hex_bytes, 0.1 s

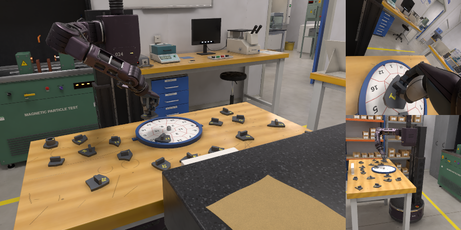R -112 386 1033, 0 100 0, 58 -1 81, 6, tips 13 30 104, 20 48 105, 6 48 105, -9 35 47, -18 35 43. Base. Camera 497, -1 36 93, 100 3 0

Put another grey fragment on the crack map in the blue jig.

8078037FD8067FA800FFF8008008008008008008008008008008008008008008007238567CE
